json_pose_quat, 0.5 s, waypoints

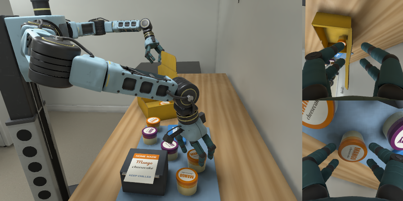R 498 -475 71, 24 8 -97, -29 96 0, 60, tips 19 -38 131, 19 38 131, -19 38 131, -19 -38 131. L 561 210 232, 10 -55 -83, 98 18 0, 30, tips 19 23 131, 19 -23 132, -19 -23 131, -19 23 131. Base. Camera 258 -965 474, 20 90 -38, 97 -24 -6
{"right": {"position": [0.498, -0.475, 0.071], "rotation": [0.128, -0.147, 0.981, 0.021], "gripper": 0.060, "thumb": [0.019, -0.038, 0.131], "index": [0.019, 0.038, 0.131], "middle": [-0.019, 0.038, 0.131], "ring": [-0.019, -0.038, 0.131]}, "left": {"position": [0.561, 0.210, 0.232], "rotation": [0.223, 0.613, 0.734, -0.186], "gripper": 0.030, "thumb": [0.019, 0.023, 0.131], "index": [0.019, -0.023, 0.132], "middle": [-0.019, -0.023, 0.131], "ring": [-0.019, 0.023, 0.131]}, "base": [0.000, 0.000, 0.000]}

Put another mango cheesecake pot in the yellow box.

{"right": {"position": [0.498, -0.475, 0.044], "rotation": [0.129, -0.147, 0.980, 0.020], "middle": [-0.019, 0.037, 0.131]}, "left": {"position": [0.560, 0.210, 0.231], "index": [0.019, -0.024, 0.131]}}
